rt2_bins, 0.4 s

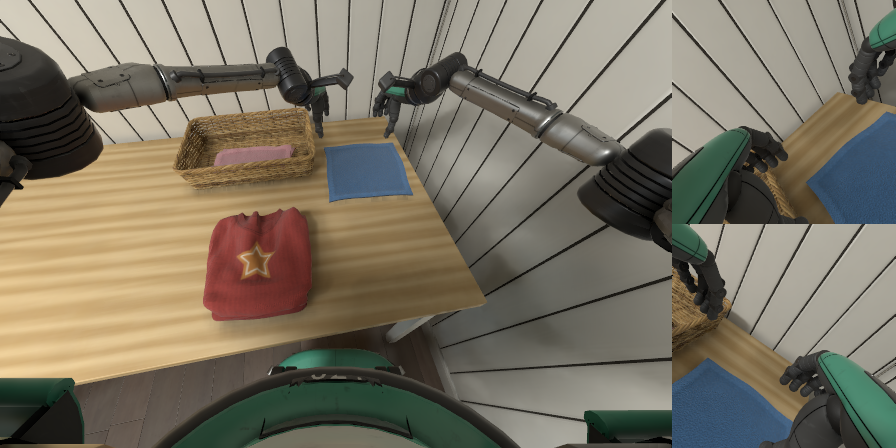R 716 -134 146, 15 17 -97, 95 24 19, 66, tips 15 6 125, 21 87 125, 4 87 125, -13 88 122, -27 90 109. L 708 32 154, 18 -13 -98, -98 10 -19, 66, tips 15 -7 124, 21 -87 125, 4 -88 125, -13 -88 122, -27 -89 109. Base. Head 0 49. Camera 125 -6 498, 57 0 -82, 0 -100 -1

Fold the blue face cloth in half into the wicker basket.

0 128 128 128 128 128 128 79 128 128 128 128 128 128 128 128 128 128 128 128 128 128 128 128 128 128 128 128 128 79 128 128 128 128 128 128 128 128 128 128 128 128 128 128 128 128 123 126 128 128
